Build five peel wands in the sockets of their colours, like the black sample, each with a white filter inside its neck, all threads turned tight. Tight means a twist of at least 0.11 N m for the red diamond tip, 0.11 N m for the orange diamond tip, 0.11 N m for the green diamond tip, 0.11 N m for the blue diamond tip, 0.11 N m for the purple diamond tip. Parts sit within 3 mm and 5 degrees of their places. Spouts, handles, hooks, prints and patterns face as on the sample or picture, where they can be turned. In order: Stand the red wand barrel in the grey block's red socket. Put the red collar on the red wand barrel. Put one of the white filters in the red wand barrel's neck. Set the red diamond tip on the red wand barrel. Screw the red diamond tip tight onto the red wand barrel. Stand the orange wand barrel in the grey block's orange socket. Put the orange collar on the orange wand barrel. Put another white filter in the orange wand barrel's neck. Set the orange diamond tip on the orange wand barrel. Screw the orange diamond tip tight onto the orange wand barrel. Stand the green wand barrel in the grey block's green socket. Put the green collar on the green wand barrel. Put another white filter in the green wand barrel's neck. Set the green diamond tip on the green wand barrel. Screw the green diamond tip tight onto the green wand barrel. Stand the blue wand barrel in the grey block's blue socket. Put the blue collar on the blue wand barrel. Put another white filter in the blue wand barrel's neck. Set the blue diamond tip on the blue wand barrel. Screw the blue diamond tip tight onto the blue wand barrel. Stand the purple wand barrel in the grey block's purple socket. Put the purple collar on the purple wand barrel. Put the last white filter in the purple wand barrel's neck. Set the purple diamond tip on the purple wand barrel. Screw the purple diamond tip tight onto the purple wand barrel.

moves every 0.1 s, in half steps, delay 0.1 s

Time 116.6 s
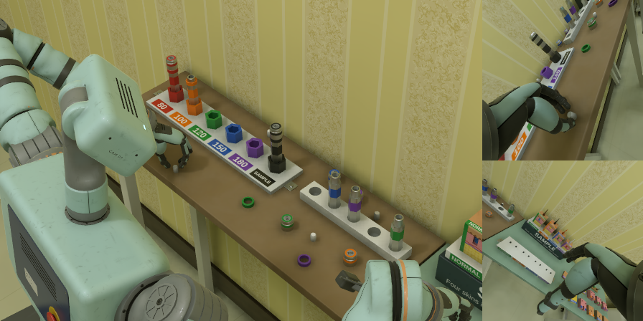C543 R552728408500600500583500556081t513490603i518589604m503590605e491726352 L450804581500600500402500479014t512474604i520448605m505446605e367718583

Lt500499500m500501500
Lt500498500i500502500m500503500
Lt500499500m500502500
L497498500i499500500
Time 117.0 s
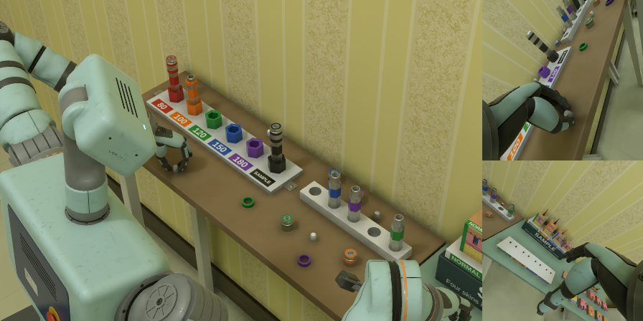C543 R552728408500600500583500556081t513490603i518589604m503590605e491726352 L450806581500600500402500480012t513473604i520449605m505448605e367720584

Lt500495499i499502499m500502499
Lt500499500i500499500m500499500
Lt500497500i500501500m500501500
Lt501497499i500502500m500502500
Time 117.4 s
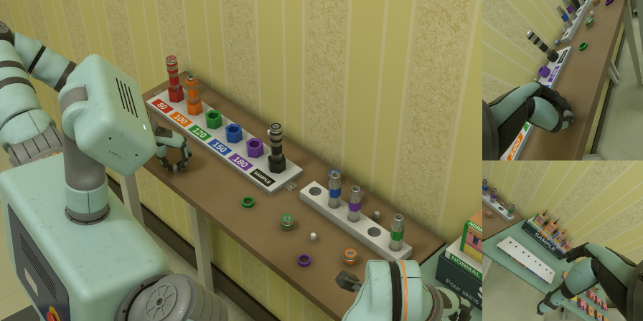C543 R552728408500600500583500556081t513490603i518589604m503590605e491726352 L449806581500600500402500480008t513471604i519450605m505450605e367720584

L498496499t500498500i500502500m500502500
L498492499i500502500
L499484502m500501500
L502476511t500497499m500502499
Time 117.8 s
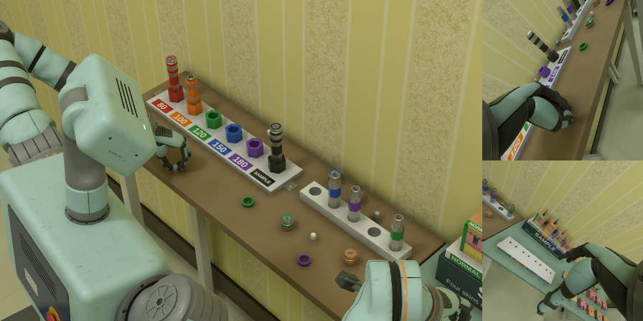C543 R552728408500600500583500556081t513490603i518589604m503590605e491726352 L449805581500600500402500480007t513471604i520450605m505451605e367719584

L503468522i500502499
L506458545
L509450564
L512446577t501496499i499502500m500502500
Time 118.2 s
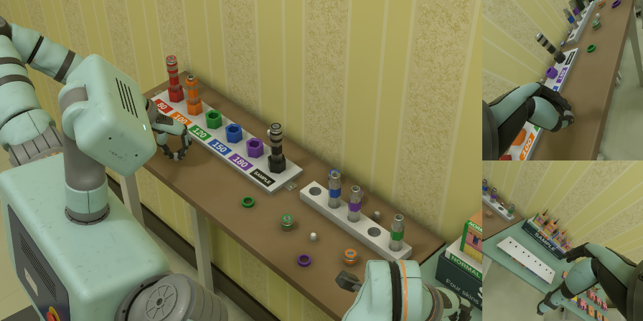C543 R552728407500600500583500556081t513490603i518589604m503590605e491726352 L450799587500600500402500480006t513470604i520451605m505451605e367714582

L513444582t501495499i499503500
L513442582
L513442582m500503499
L514444584t500497499m500502499
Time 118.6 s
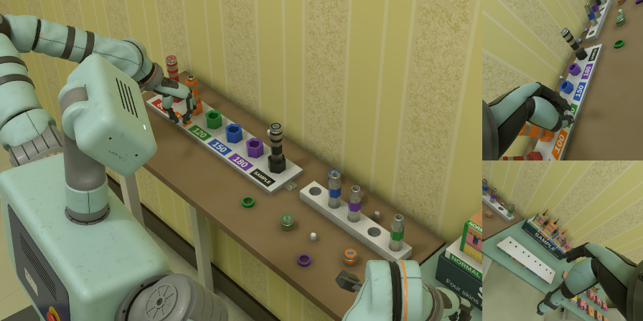C543 R552728408500600500583500556081t513490603i518589604m503590605e491726352 L454787605500600500402500480006t513470604i520451606m506451605e367713582

L513448582t500498499i500502499m500501499
L511454578t500499500
L511462568i500501500
L508476552t500499500
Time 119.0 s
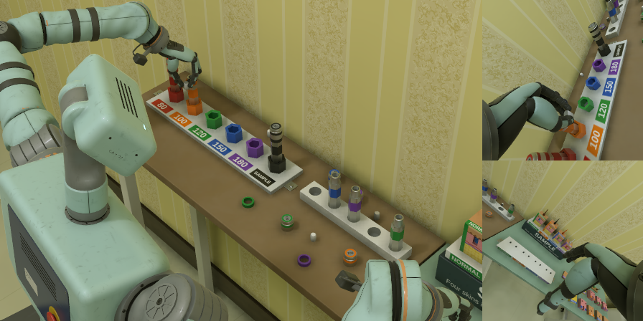C543 R552728408500600500583500556081t513490603i518589604m503590605e491726352 L457776623500600499402500481006t513471604i520452605m506452605e370724587

L506488535m500500501
L501498518
L500504507
Lt501499500
